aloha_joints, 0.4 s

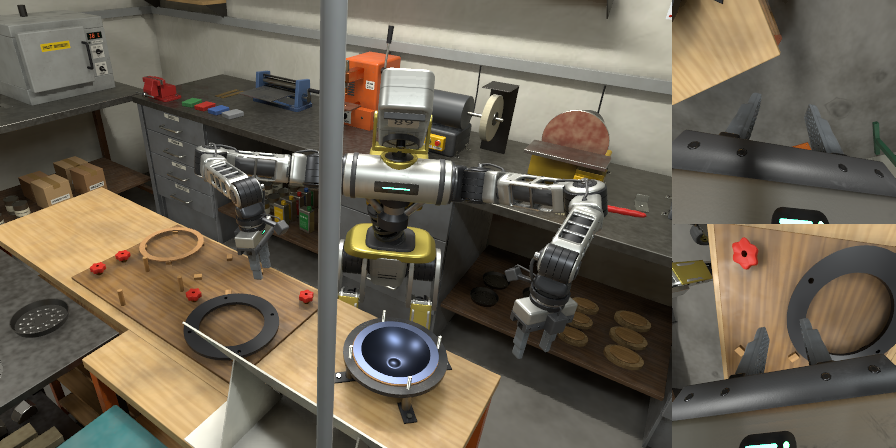R joints 123 79 -111 120 -74 91 -41, 350 -311 119, 2 13 -99, 99 -13 0, 40. L joints 113 45 -113 78 -73 87 -125, 520 299 119, 0 0 -100, -44 90 0, 56. Torso joints 380. Base. Camera 1289 -15 823, -86 -11 -51, -14 99 3
[1.970, 0.793, -1.966, 1.355, -1.278, 1.527, -2.181, 0.51, 2.144, 1.374, -1.939, 2.099, -1.294, 1.589, -0.717, 0.37, 0.380, 0.000, 0.000, 0.000]

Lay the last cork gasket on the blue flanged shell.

[1.971, 0.794, -1.966, 1.356, -1.279, 1.528, -2.183, 0.51, 2.236, 1.778, -1.873, 2.135, -1.425, 1.900, -0.300, 0.37, 0.380, 0.000, 0.000, 0.000]
